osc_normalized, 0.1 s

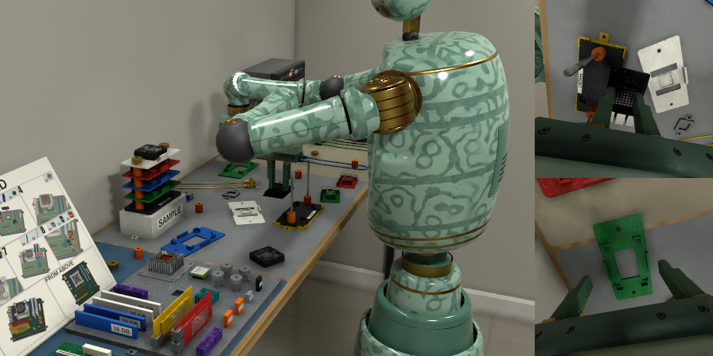R 634 -244 54, 0 1 -100, -100 0 0, 96. L 381 57 89, 0 0 -100, 100 -1 0, 27. Base. Camera -210 1570 698, 36 -87 -34, -92 -38 1

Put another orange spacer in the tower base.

[0.000, 0.000, 0.000, 0.000, 0.000, 0.000, -0.75, -0.066, -0.030, -0.040, 0.000, 0.000, 0.000, 0.61, 0.000, 0.000, 0.000]
